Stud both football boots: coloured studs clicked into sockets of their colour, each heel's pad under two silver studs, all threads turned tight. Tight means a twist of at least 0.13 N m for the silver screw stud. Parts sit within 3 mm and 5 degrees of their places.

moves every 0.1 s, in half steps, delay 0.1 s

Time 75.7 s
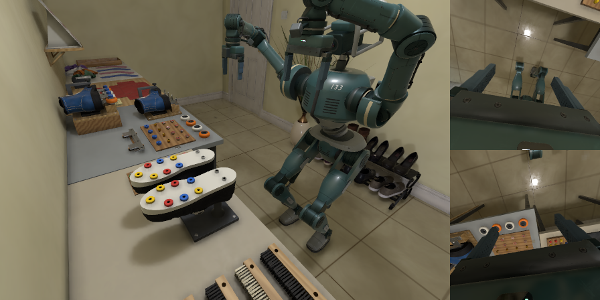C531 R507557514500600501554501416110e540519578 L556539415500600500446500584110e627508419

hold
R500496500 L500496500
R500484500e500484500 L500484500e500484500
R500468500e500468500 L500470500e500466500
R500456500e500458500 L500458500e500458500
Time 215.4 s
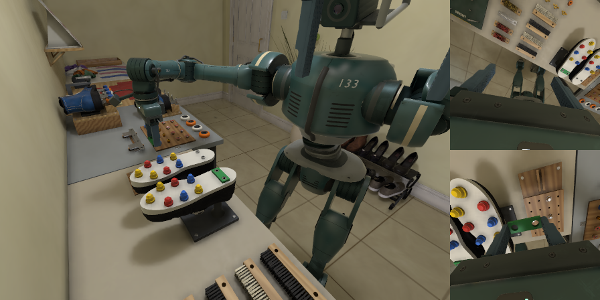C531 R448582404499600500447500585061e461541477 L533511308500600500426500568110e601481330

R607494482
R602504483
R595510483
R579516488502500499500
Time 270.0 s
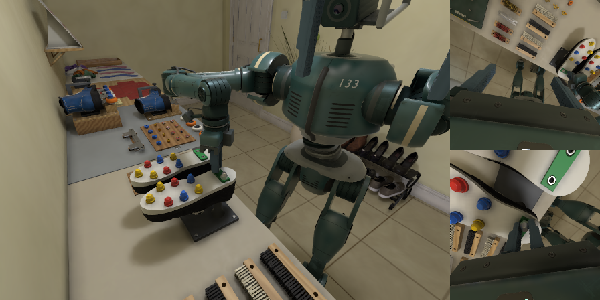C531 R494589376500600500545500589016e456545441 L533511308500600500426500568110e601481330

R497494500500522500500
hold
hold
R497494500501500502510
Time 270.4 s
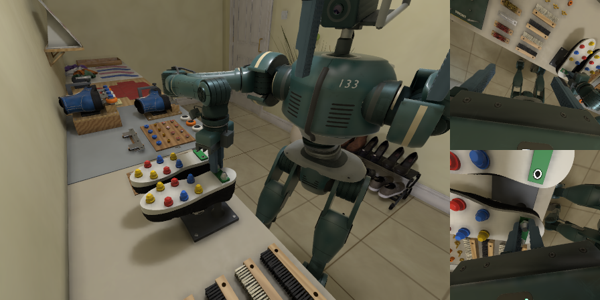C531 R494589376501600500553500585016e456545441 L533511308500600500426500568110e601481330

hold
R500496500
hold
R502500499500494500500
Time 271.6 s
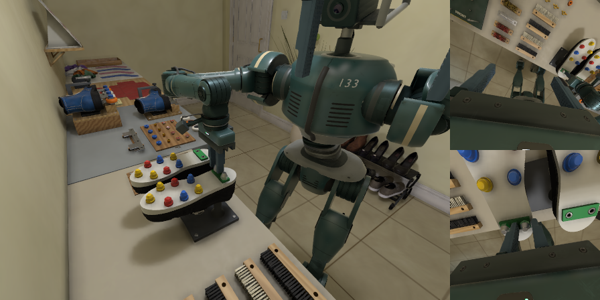C531 R493589376500600500430500571026e456546441 L533511308500600500426500568110e601480330

R500502500498394501500
R502500499497394500500
R500500500500396500500
R500500500500396500500
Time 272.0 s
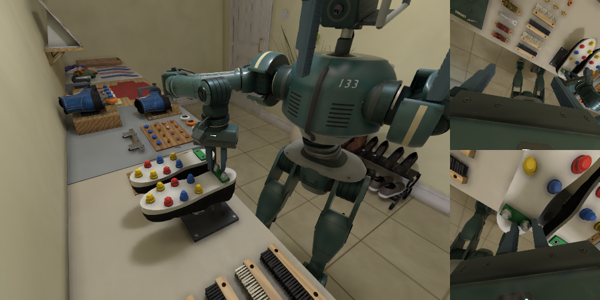C531 R494589376500600500400500509026e456546440 L533511308500600500426500568110e601481330

R500500500499394498500e500498503
R500500500499394498500
R500500500498394501500
R500502500498396501500
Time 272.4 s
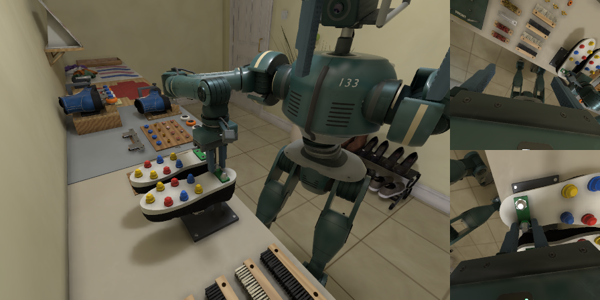C531 R494589376500600500432500427026e456547440 L533511308500600500426500568110e601480330

R500500500500394500500
R500500500499394498500
R500500500499396498500e500498503
R500500500500394500500
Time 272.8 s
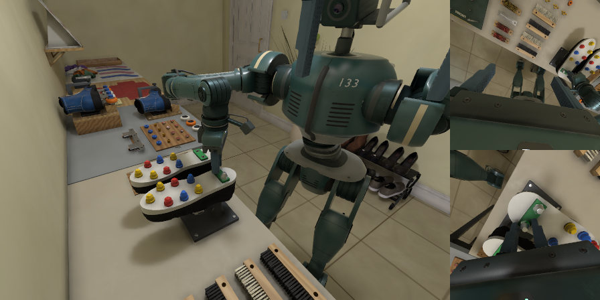C531 R494589376500600500495500400026e457547440 L533511308500600500426500568110e601480330

R500500500500394500500
R500502500499394498500
R500500500497396500500
R500500500498394501500
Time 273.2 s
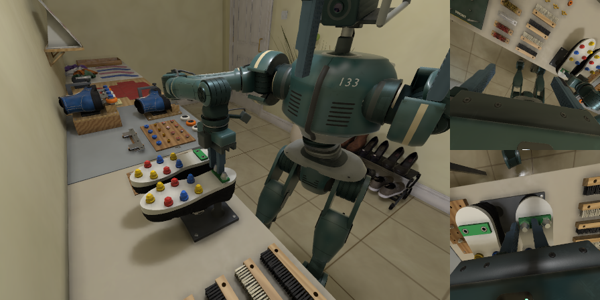C531 R494589376500600500576499435026e457548440 L533511308500600500426500568110e601480329

R500500500500394500500
R500500500500400500500e500496497
R500500500500440500500
R500500500500480500500
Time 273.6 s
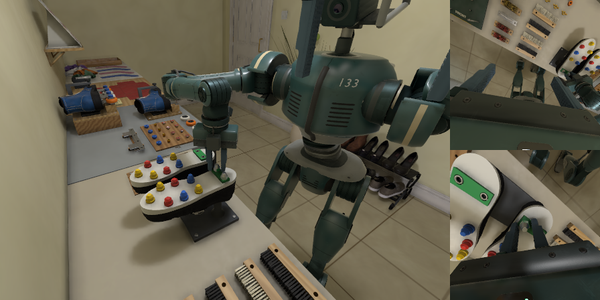C531 R494589376500600500600500493026e457548440 L533512308500600500426500568110e601480330

hold
R500500500
R500500500500500500474
hold
hold
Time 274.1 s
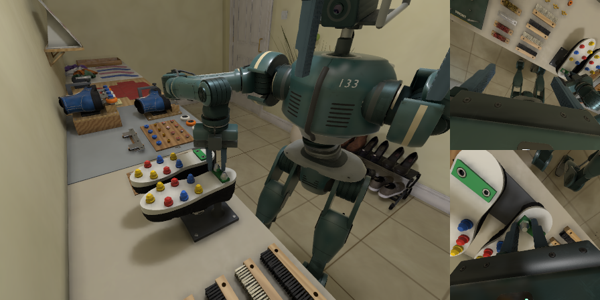C531 R494589376500600500600500496017e457548440 L533511308500600500426500568110e601481330

hold
R500500500500508500500
R500500500500544500500
R500500500500584500500
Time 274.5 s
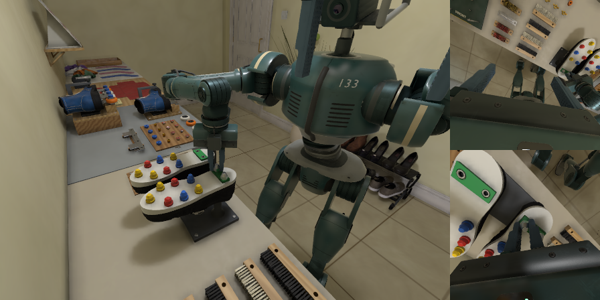C531 R494589376500600500598500482016e457548440 L533511308500600500426500568110e601481330

R501500502500602500500
R501500502501606502500
R501500502503606500500
R501500502502606499500e500492500
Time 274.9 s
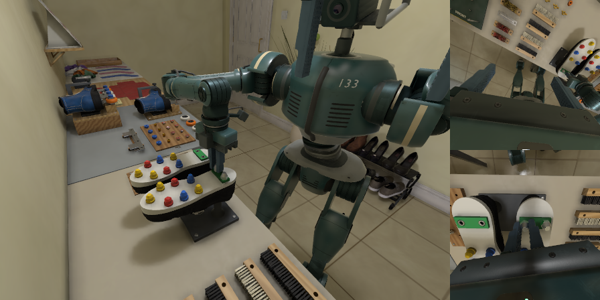C531 R493589376500600500556500417016e457548440 L533511308500600500426500568110e601481330

R503500500502604499500
R502500499502606499500
R502500499502606499500
R502500499502606499500
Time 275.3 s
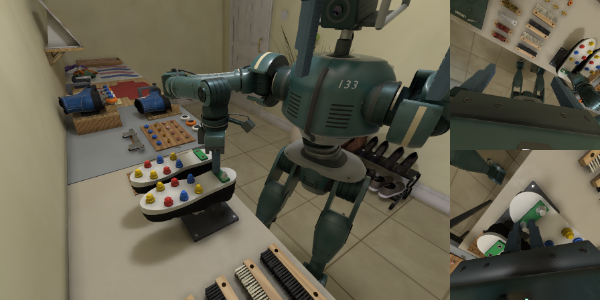C531 R493589376500600500479500402016e456547440 L533511308500600500426500568110e600481330

R502500499502604499500
R502500499503604500500
R502500499503608500500
R502500499500608500500
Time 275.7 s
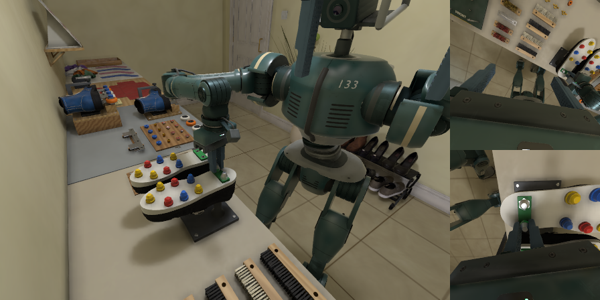C531 R493589376500600500415500447016e456547440 L533511308500600500426500568110e600481330

R502500499500606500500
R502500499500604500500e500492500
R502500499500606500500
R502500499502606499500
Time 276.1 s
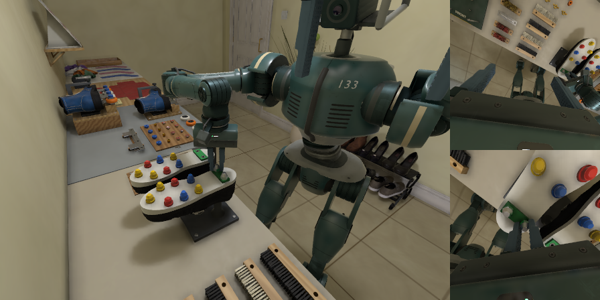C531 R494589376500600500403500525016e456546441 L533511308500600500426500568110e600481330

R502500499502606499500
R500500500503604500500
R500500500503606500500
R500500500500606500500
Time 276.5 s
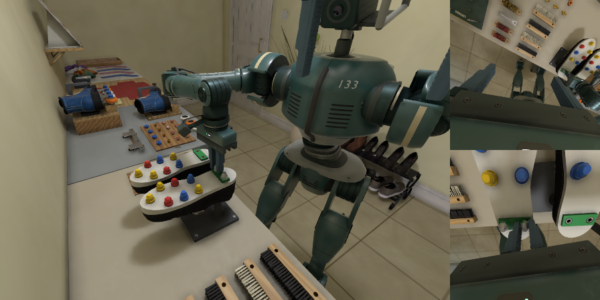C531 R494589376500600500451500587016e456546440 L533511308500600500426500568110e601481330

R500500500500606500500
R500500500503608500500
R500500500503606500500
R500500500503598500500e500490497
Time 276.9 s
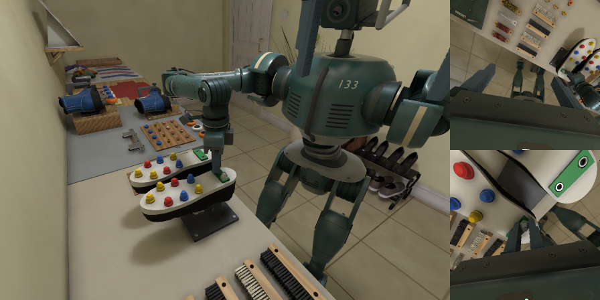C531 R494589376500600500519500598016e456546441 L533511308500600500426500568110e601481330

R500500500502560499500
R500500500500522500500
hold
hold
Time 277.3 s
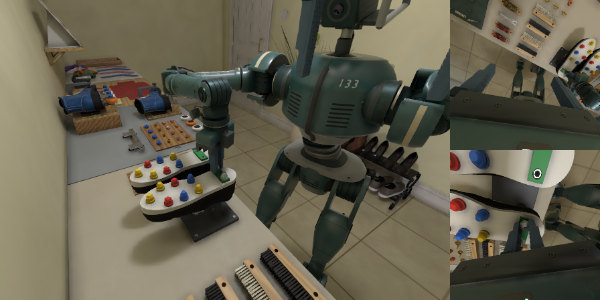C531 R494589376500600500554500584016e456545441 L533511308500600500426500568110e601481330

R500500500500500500510
hold
hold
hold
R500500500500492500500
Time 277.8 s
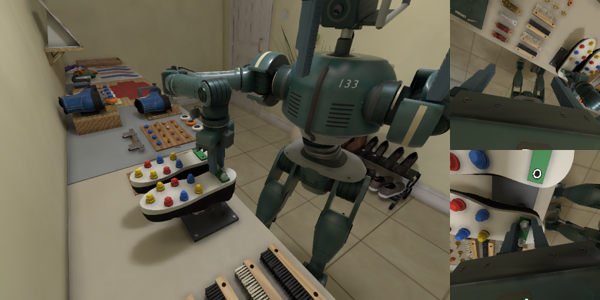C531 R494589376500600500554500584026e456545441 L533511308500600500426500568110e601481330

R500500500500454500500
R500500500500414500500
R500500500500398500500
R500500500500396500500
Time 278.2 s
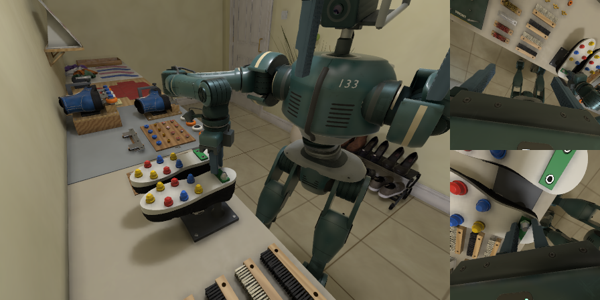C531 R494589376500600500513500599026e456546440 L533511308500600500426500568110e601481330

R500500500499394498500
R500500500499394498500e500498503
R500500500498394501500
R500500500498394501500
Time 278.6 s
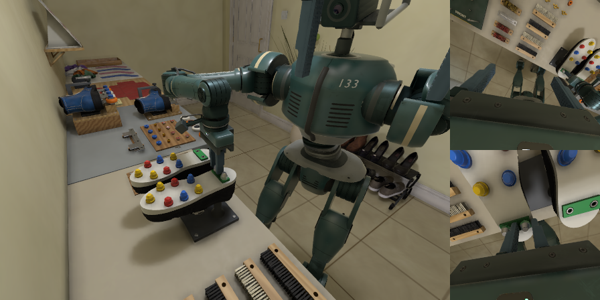C531 R494589376500600500437500578026e456546440 L533511308500600500426500568110e601480329

R500500500499396498500
R500500500499396498500
R500500500498394501500
R500500500498392501500
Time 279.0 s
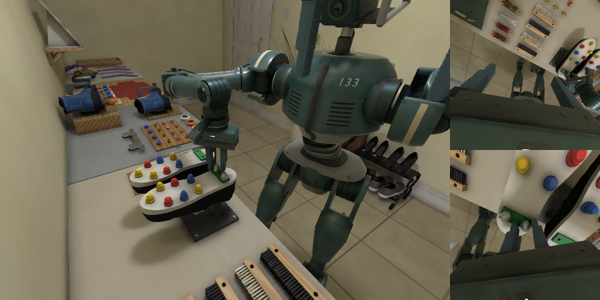C531 R494589376500600500400500509026e457547440 L533511308500600500426500568110e601480329

R500500500499394498500
R500500500499396498500e500496500
R500500500500396500500
R500500500500394500500
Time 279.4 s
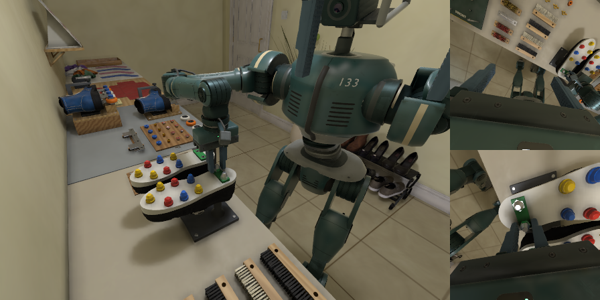C531 R494590376500600500418500442026e456547440 L533511308500600500426500568110e601481330

R500498500499394498500
R500500500497392500500
R500500500498394501500e500496500
R500500500500396500500
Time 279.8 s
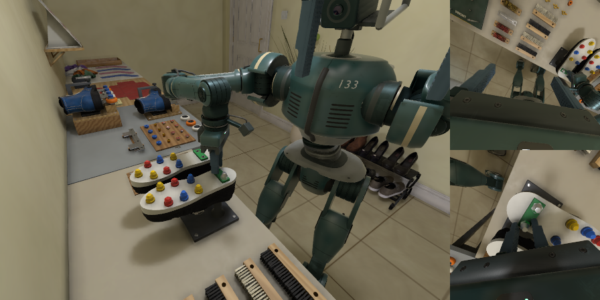C531 R494589376500600500495500400026e456547440 L533511308500600500426500568110e601481330

R500500500500394500500
R500502500499394498500
R500500500499394498500
R500500500498394501500
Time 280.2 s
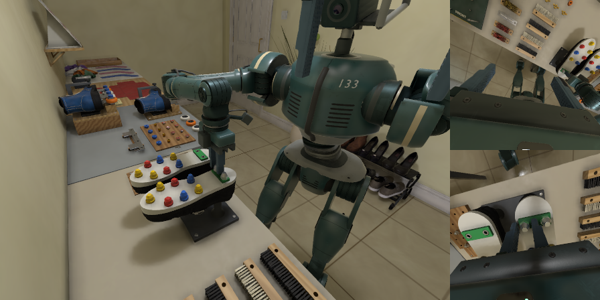C531 R494590376501600500569500427026e457548440 L533511308500600500426500568110e601481330

R500500500498394501500e500496500
R500500500500402500500
R498500501500438500500
R500500500500478500500
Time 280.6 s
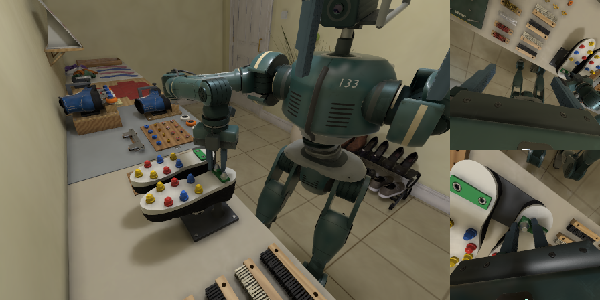C531 R494589376500600500600500492026e457548440 L533511308500600500426500568110e601481330

R500500500
hold
R500500500500500500474
hold
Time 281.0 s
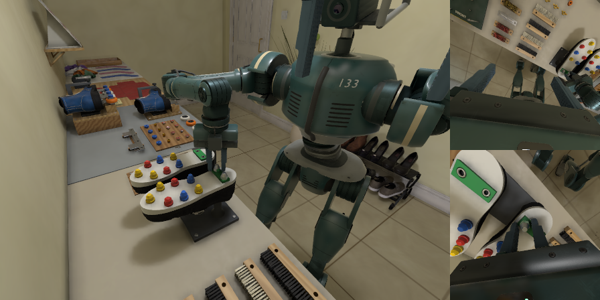C531 R494589376500600500600500497022e457548440 L533511308500600500426500568110e601481330

hold
hold
R500500500500508500500
R500500500500546500500
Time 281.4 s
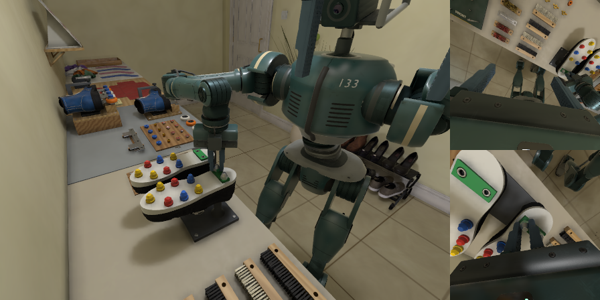C531 R494589376500600500600500494016e457548440 L533511308500600500426500568110e601481330

R500500500500586500500
R500500500502602499500
R500500500502606499500
R500500500501604502500
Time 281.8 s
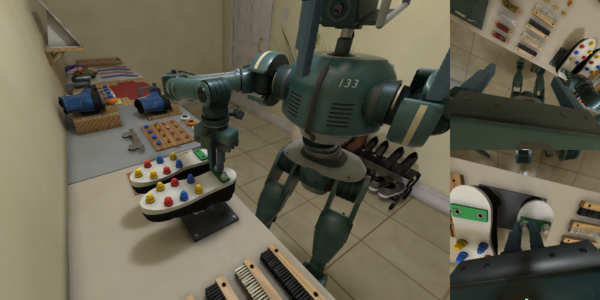C531 R494589376500600500572500430016e457548440 L533511308500600500426500568110e601481330

R500500500501606502500e500492497
R500500500502606499500
R500500500502606499500
R500500500503606500500
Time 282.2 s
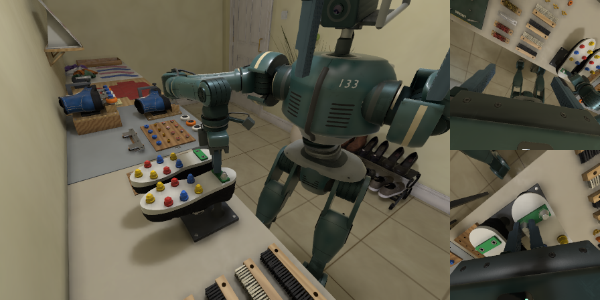C531 R493590376500600500510500400016e456547440 L533511308500600500426500568110e601481330

R502500499501606502500
R502500499501606502500
R502500499500606500500
R502500499502608499500e498494504
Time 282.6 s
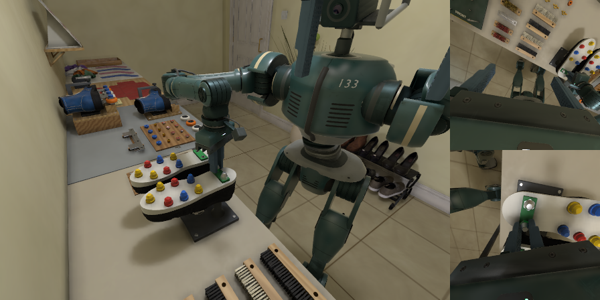C531 R494590376500600500428500431016e456547440 L533511308500600500426500568110e601481330

R500500500502606499500
R502500499502606499500
R502500499502606499500
R502500499502606499500
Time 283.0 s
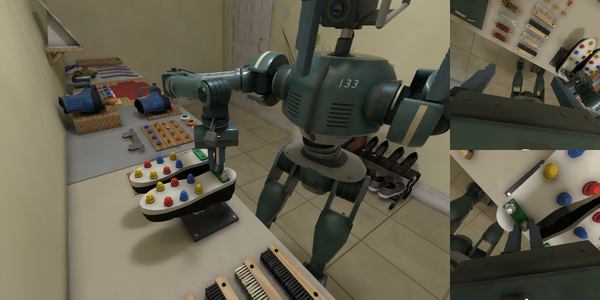C531 R494590376500600500400500505016e456546440 L533511308500600500426500568110e601481330

R500500500501606502500
R500500500503606500500
R500500500502604499500
R500500500500606500500
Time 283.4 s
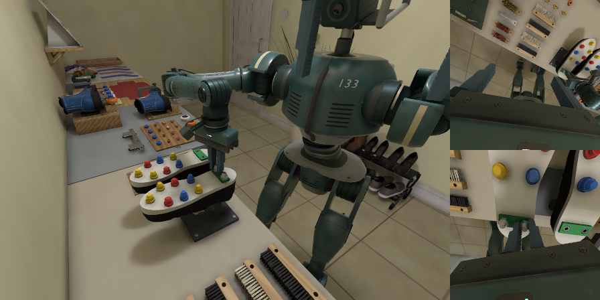C531 R494590376500600500427500568016e456547440 L533511308500600500426500568110e601481330

R500500500501606502500e500492497
R500500500503606500500
R500500500502606499500
R500500500502606499500
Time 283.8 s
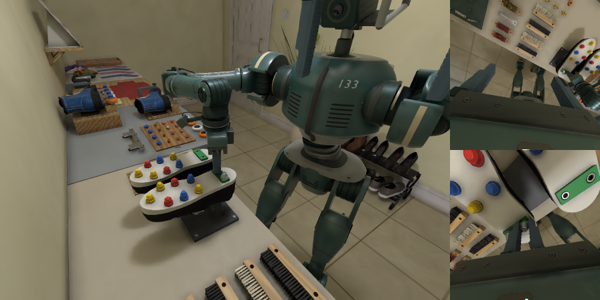C531 R494590376500600500508500600016e456546441 L533511308500600500426500568110e601481330

R500500500503600500500
R500500500503560500500
R500500500500522500500
R500500500500504500500
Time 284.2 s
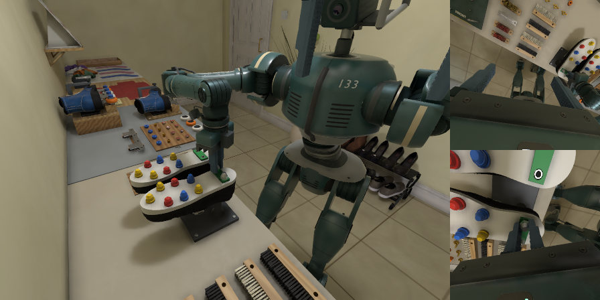C531 R494590376500600500553500585016e456546441 L533511308500600500426500568110e601481330

hold
R500500500500500500510
hold
hold
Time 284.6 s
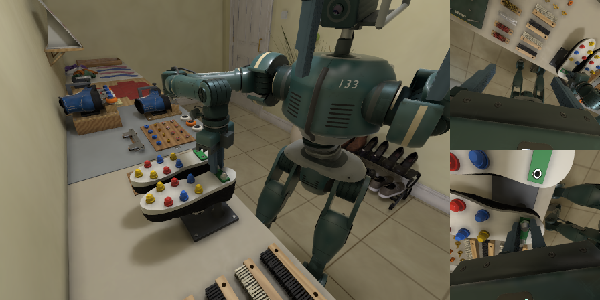C531 R494590376500600500554500584026e456546441 L533511308500600500426500568110e601481330

hold
R500500500500492500500
R500500500500454500500
R500500500500414500500
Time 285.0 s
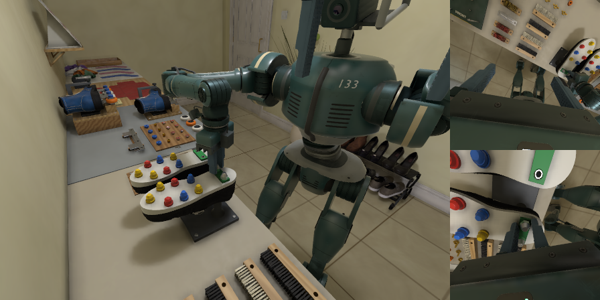C531 R494590376500600500540500592026e456546441 L533511308500600500426500568110e601481330

R500500500500398500500e500496497
R500500500500396500500
R500500500499394498500
R500500500499392498500
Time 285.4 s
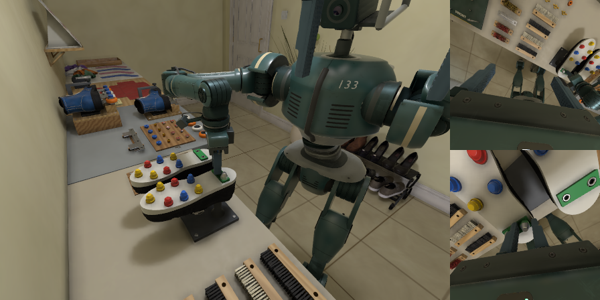C531 R494590376500600500464500593026e456546440 L533511308500600500426500568110e600481330

R500500500498394501500
R500500500498394501500e500496500
R500500500499394498500
R500500500499394498500
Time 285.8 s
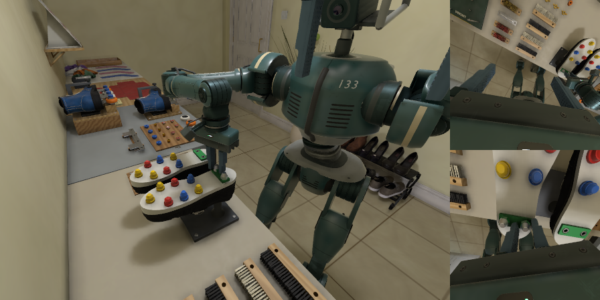C531 R494590376500600500407500538026e456546440 L533511308500600500426500568110e601481330

R500500500500396500500
R500500500498394501500
R500500500497394500500
R500500500499396498500e500494503
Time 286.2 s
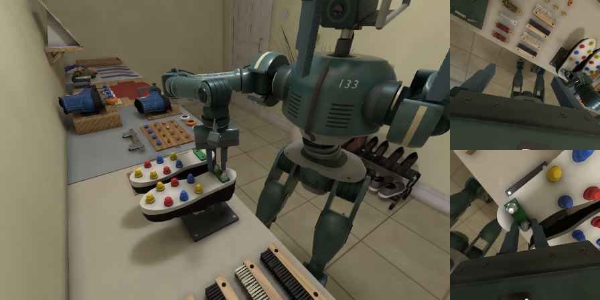C531 R494590376500600500408500460026e456547440 L533511308500600500426500568110e601481330

R500500500500394500500
R500500500500394500500
R500500500500394500500
R500500500499394498500
